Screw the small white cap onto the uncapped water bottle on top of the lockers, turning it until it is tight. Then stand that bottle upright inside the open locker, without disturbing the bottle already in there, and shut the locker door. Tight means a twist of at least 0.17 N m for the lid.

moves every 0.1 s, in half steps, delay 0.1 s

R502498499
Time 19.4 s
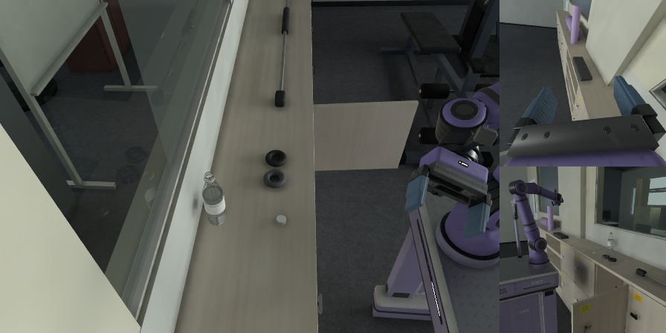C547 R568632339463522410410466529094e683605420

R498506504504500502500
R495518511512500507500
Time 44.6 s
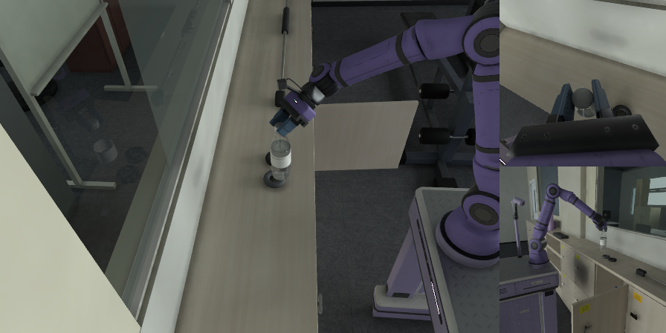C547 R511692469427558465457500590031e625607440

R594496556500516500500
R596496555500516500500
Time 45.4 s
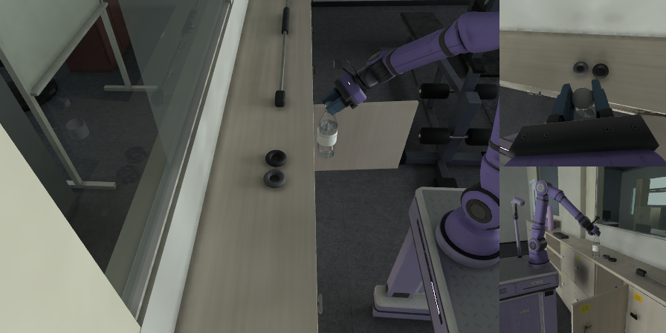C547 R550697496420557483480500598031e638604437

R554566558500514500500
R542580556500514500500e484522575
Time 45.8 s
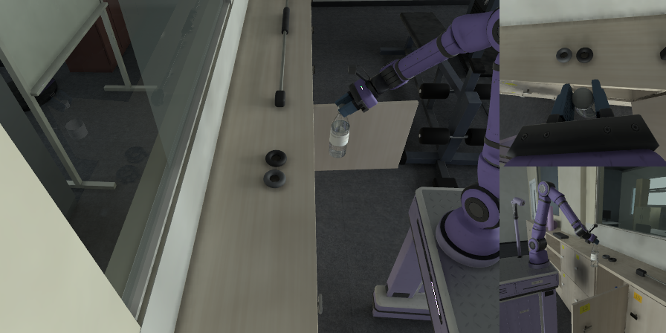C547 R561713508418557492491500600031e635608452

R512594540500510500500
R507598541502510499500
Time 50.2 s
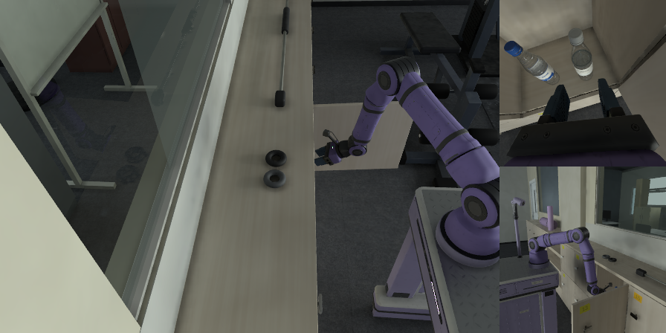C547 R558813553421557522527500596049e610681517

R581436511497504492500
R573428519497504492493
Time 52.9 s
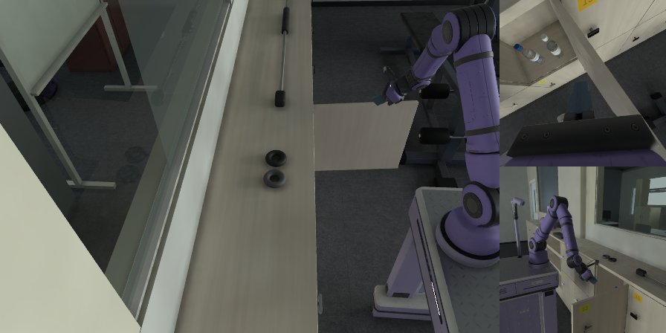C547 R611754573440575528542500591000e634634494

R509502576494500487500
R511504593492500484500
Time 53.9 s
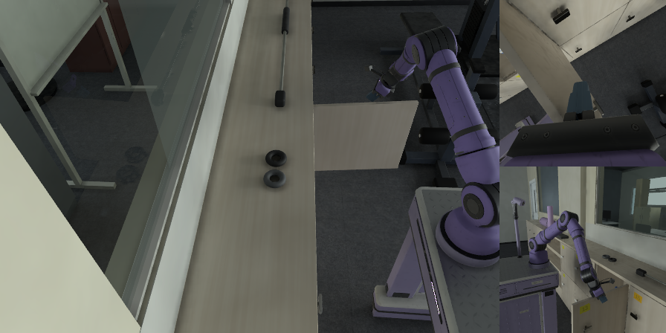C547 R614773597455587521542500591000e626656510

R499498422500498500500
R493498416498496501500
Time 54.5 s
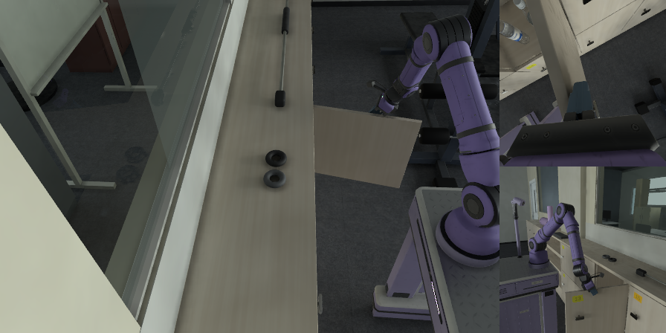C547 R610773569454587520539500592000e628642500

R453498399500494500500
R442498404498494501500
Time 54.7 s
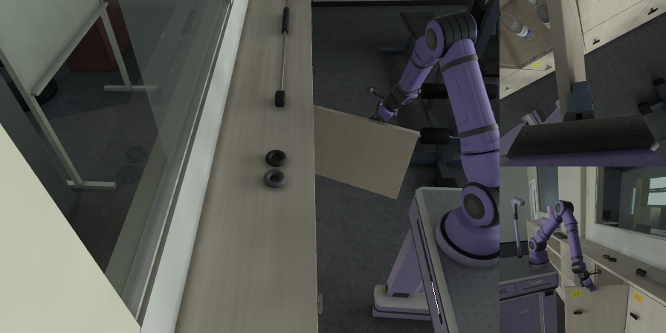C547 R607773561454587519538500593000e628640498

R435498411498494501500
R430498419500494500500
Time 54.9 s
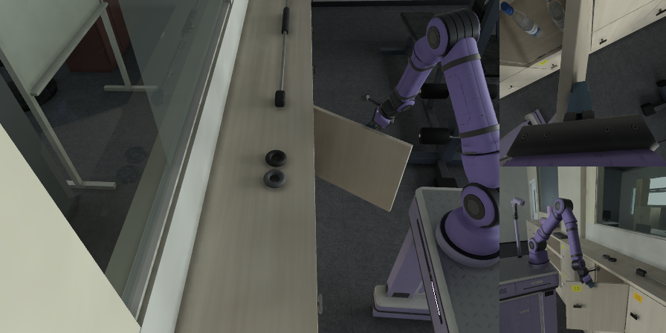C547 R598773548453587518535500594000e625635492

R427498428500494500500
R426498438
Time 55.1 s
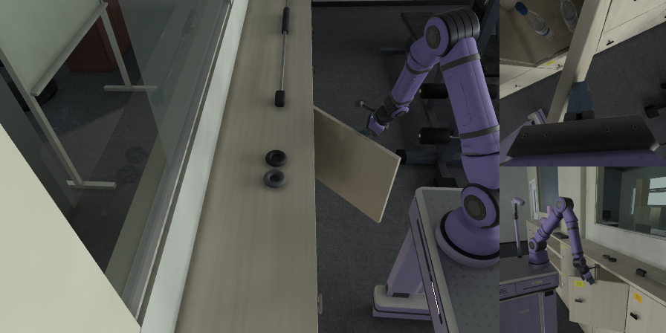C547 R590773540453587517533500594000e621633489

R428498449500496500500
R431496457500496500500
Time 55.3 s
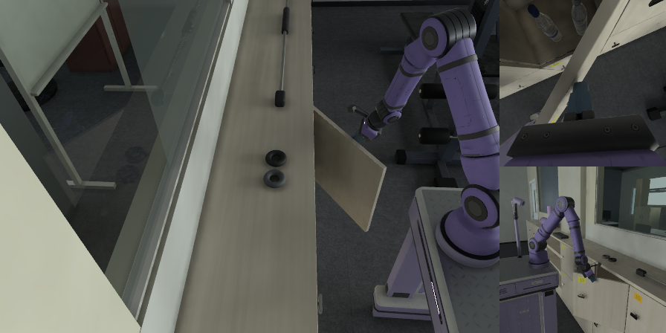C547 R582773534453587516532500595000e617633487

R435496466500496500500
R436496472500496500500
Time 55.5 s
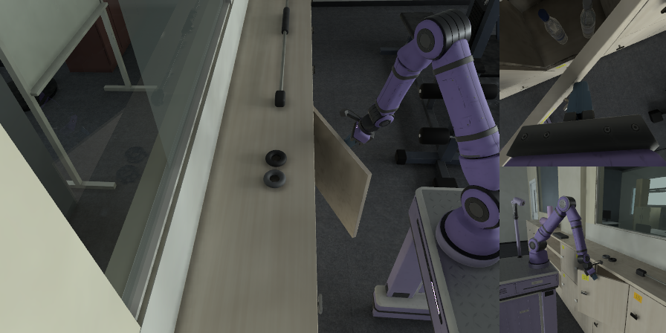C547 R574773530453587515531500595000e613633484

R442498478
R447498482501496502500
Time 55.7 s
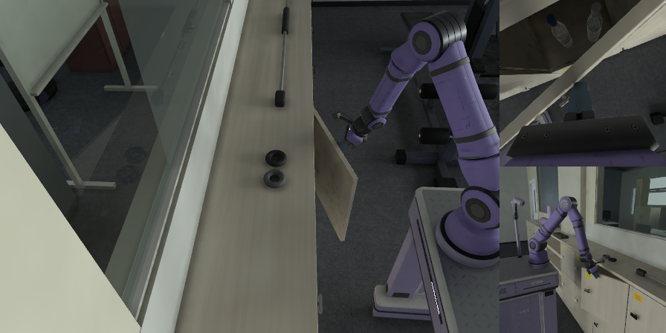C547 R567773527453587515529500596000e609633483

R451496487
R453496487
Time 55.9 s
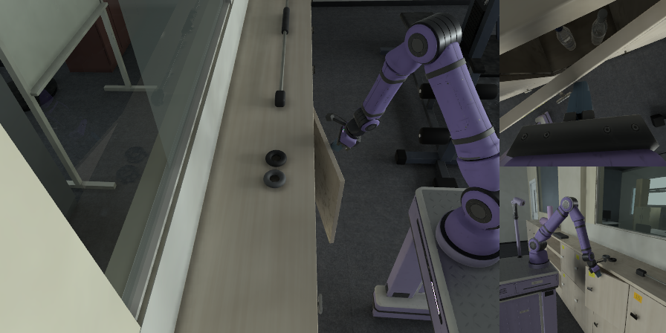C547 R563773526452587514528500596000e608633482

R456498491500498500500
R458498491
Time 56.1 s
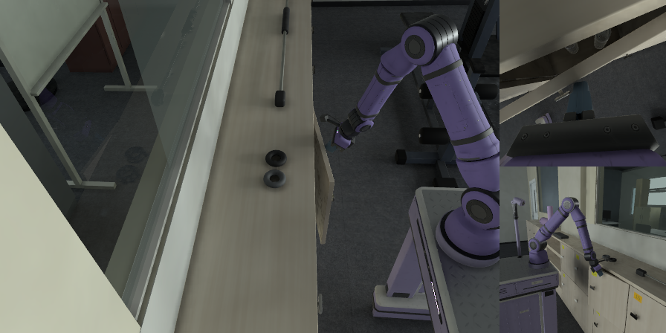C547 R556773524452587514528500596000e605635481

R463496495500498500500e496506505
R468496495
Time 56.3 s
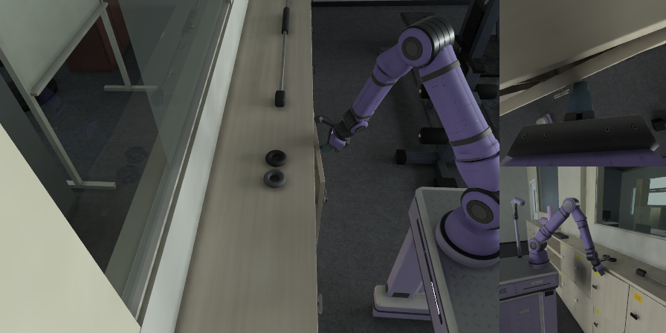C547 R551773524452587514527500596000e604635482

R484496498
hold
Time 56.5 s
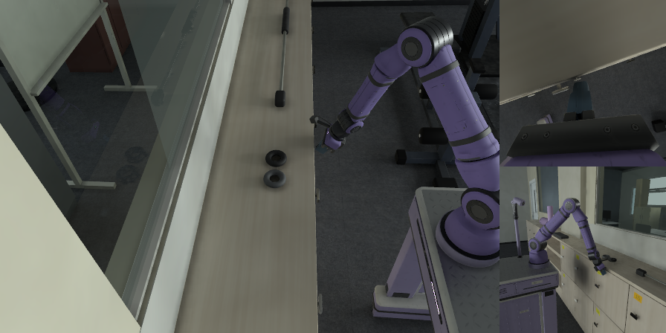C547 R548773523452587513526500596000e604636482

R502498499
hold
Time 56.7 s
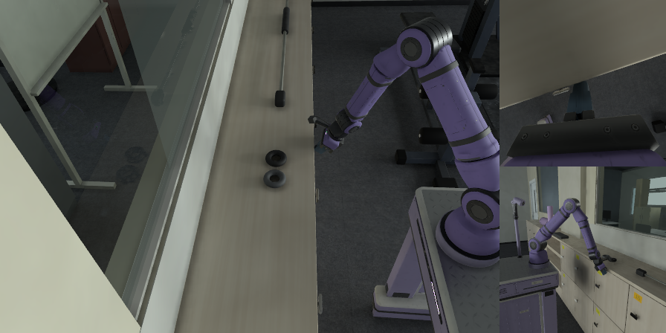C547 R548773523452587513526500596000e603636482

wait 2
R503496498
hold
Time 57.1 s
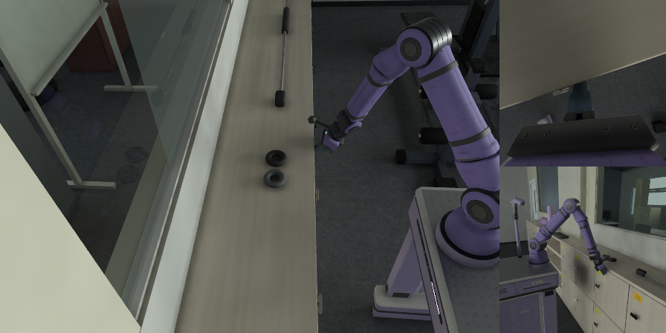C547 R548773523452587513526500596000e603636482

hold
hold
R517488496500500500518
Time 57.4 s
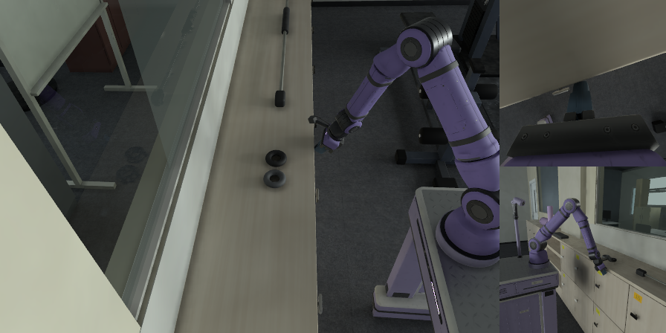C547 R548773523452587513526500596000e604636482

R533478495500500500540
R550466496501500502540
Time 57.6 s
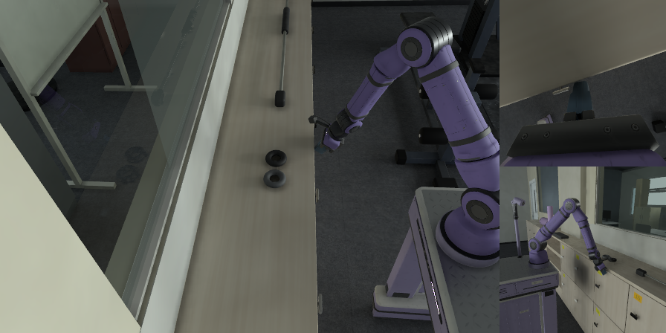C547 R549773523452587513526500596004e604635482

R559462492500500500540
R562460493500500500537
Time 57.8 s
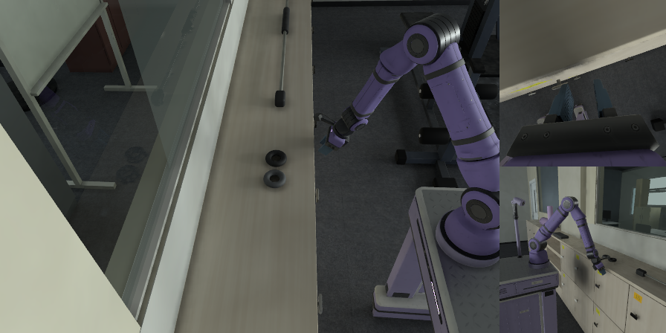C547 R556768523452587514526500596054e611630479

R558464493500500500530
R545470492
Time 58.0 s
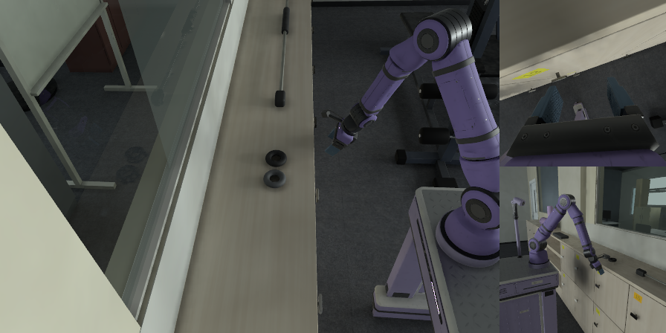C547 R563764522452587513526500596090e615626477

R532480494
R517488496
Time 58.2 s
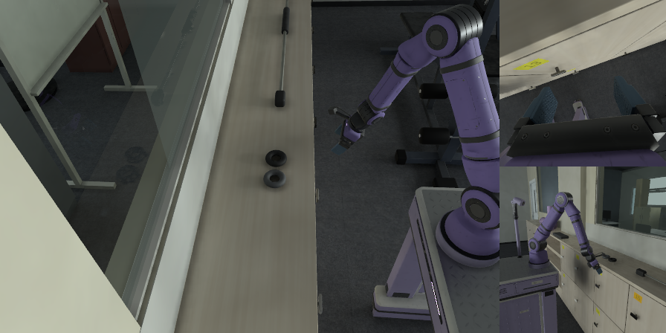C547 R567761522452587513526500596094e617624475

hold
hold
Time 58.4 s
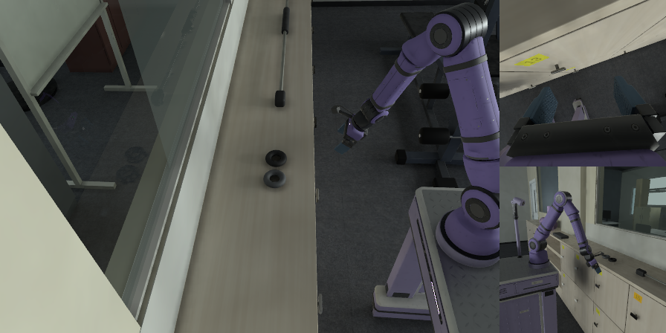C547 R568761522452587513527500596094e618624475

hold
hold
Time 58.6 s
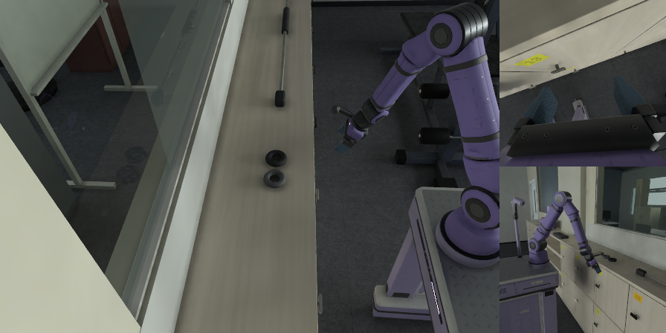C547 R568761522452587513527500596094e618624475

hold
hold
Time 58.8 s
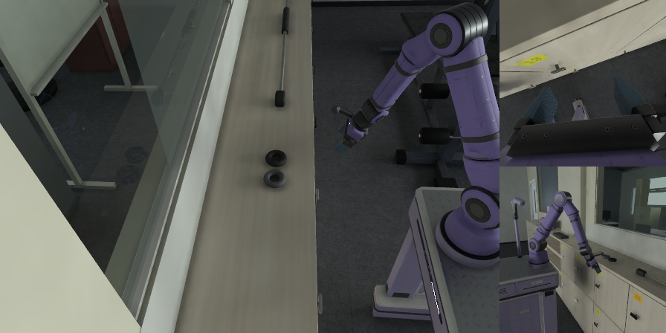C547 R568761522452587513526500596094e618624475

hold
R503498498
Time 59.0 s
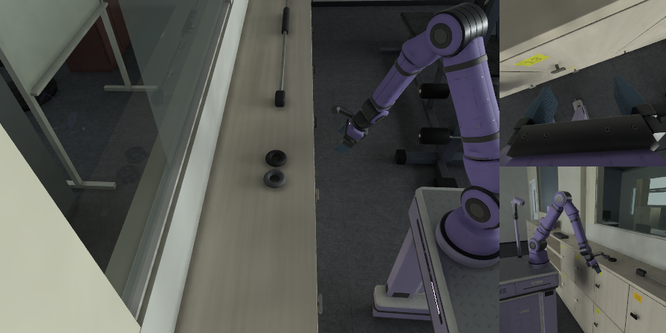C547 R568761522452587513526500596094e618624475

hold
hold
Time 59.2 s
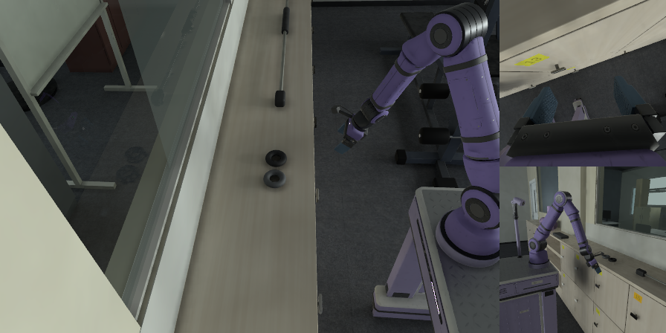C547 R568761522452587513526500596094e618624475

done
